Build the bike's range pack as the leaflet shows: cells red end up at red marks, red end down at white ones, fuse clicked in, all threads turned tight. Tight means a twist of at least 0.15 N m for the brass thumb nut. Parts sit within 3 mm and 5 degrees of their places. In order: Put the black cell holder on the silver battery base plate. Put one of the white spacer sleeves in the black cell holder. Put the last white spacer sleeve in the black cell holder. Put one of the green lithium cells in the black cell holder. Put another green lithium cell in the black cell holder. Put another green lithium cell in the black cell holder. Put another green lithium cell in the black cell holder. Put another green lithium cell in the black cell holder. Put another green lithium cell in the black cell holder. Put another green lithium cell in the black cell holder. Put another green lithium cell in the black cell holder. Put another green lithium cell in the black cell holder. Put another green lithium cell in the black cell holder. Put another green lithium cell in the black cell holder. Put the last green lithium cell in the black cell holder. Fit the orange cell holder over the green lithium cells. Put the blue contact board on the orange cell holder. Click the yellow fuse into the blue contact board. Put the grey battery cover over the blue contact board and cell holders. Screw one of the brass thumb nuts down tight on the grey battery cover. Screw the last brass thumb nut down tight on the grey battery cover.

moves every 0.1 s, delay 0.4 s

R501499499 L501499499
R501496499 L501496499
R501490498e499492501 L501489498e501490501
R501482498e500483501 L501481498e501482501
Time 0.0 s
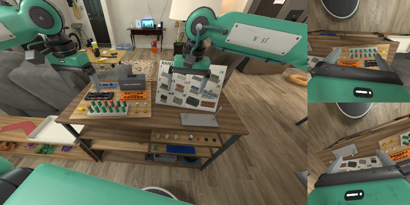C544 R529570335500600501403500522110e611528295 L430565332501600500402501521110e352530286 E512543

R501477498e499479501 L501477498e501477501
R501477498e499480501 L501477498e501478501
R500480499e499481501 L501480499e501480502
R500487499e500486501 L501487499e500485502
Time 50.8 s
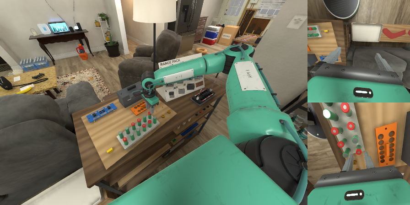C545 R492630356500600500442500581035e581550354 L378565265501600500411501454110e348529180 E472545

R501514499e493503502
R501512499e495506502
R501507499
hold
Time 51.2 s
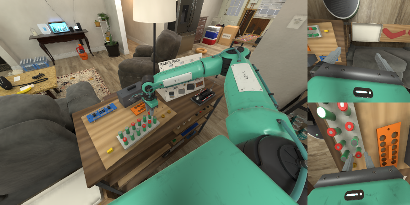C545 R491636356500600500442500581035e580552355 L378565265501600500411501454110e348529180 E472545

hold
R500499499501500500475
hold
R501499500500500500500
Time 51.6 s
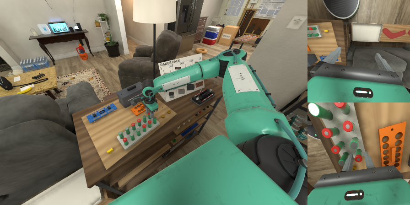C545 R491641356500600500442500581035e579554355 L378566265500600500411501454110e348530180 E472545

hold
hold
hold
R501487499
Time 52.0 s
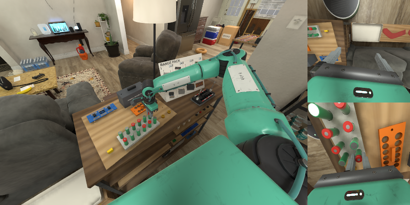C545 R491641356500600500442500581020e579554355 L378566265501600500411501454110e348530180 E472545

R501474499
R503468501
R508470503
R521474511
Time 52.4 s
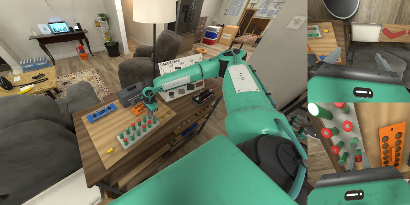C545 R491641356500600500442500581020e579554355 L378566265501600500411501454110e348530180 E472545

R534481519
R543488524e537499483
R546493526e538500481
R547495526
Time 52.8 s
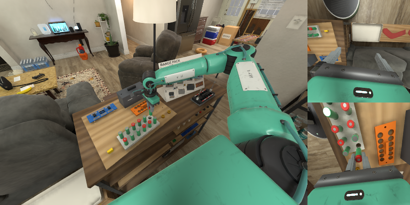C545 R494627357500600500442500581020e583550354 L378566265501600500411501454110e348530180 E472545

R546495527
R546495527
R546495526
R546495526
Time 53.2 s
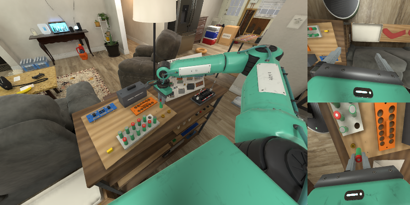C545 R512622368499600500442500581020e599548346 L378564265501600500411501454110e347529180 E472545

R546495526e519503484
R546496526e517502485
R546496526e514504487
R547495526501500500500e513506488
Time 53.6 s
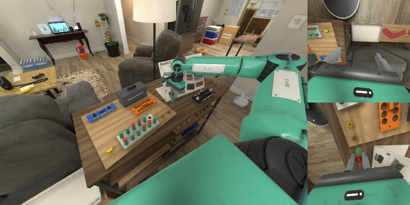C545 R533620380500600500442500581020e613552337 L378565265501600500411501454110e347529180 E472545

R546495526e510504490
R546496526
R546495526
R546495527
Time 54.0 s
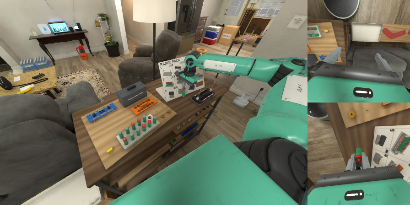C545 R553619391500600500442500581020e621554330 L378565265500600500411501454110e347529180 E472545

R546497526
R546498526
R546498526
R545500526e491495509
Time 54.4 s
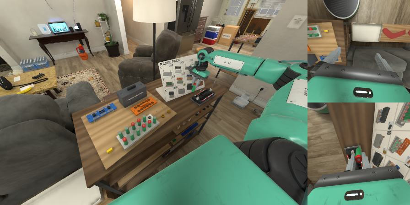C545 R574617403499600500442500581020e625556326 L378565265500600500411501454110e347529180 E472545

R544503526
R539508523
R531517518
R518523510
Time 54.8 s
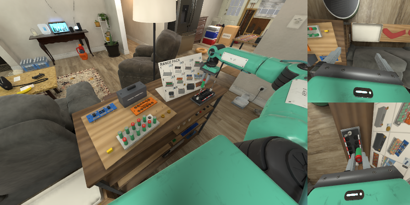C545 R595617415499600500442500581020e625557326 L378564265500600500411500454110e347529180 E472545

R506525503
R499523500
R499519499
R499511499
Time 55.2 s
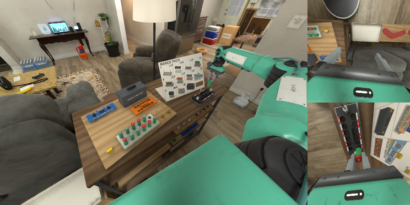C545 R611623424499600500442500581020e620556331 L378564265500600500411500454110e347529180 E472545

hold
hold
hold
R500498498
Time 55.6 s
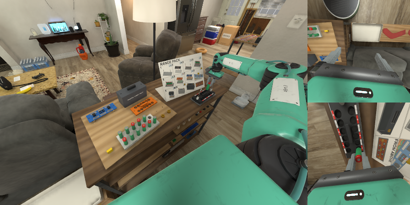C545 R611633424500600500442500581020e618559333 L378564265500600500411500454110e347529180 E472545

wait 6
R499500499
R499502499500500501500
R499503499
R500504498
R500504498
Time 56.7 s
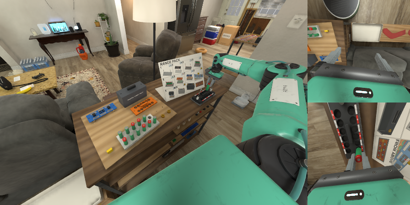C545 R611633424500600500442500581020e618559333 L378564265500600500411500454110e347529180 E472545

R500504499
R499504499
R499504499
R499504499
